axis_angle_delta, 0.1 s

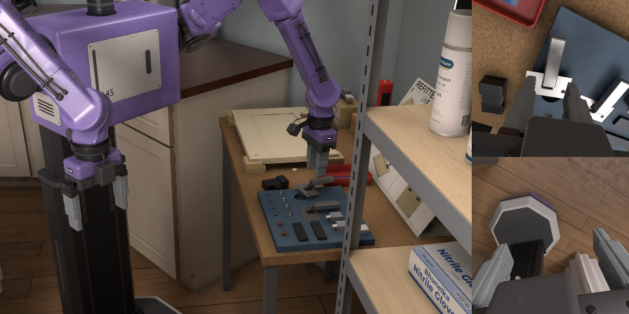R 341 -250 981, 0 0 -100, -1 -100 0, 94. L 424 368 869, 0 0 -100, 90 -43 0, 34. Base. Camera 1145 -757 1548, -60 67 -44, 74 67 1

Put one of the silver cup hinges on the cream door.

right position: 0.0 0.0 0.0
left position: 0.0 0.0 -1.4; rotation: -0.30 -0.34 -0.89 0.2
base: 0.0 0.0 0.0
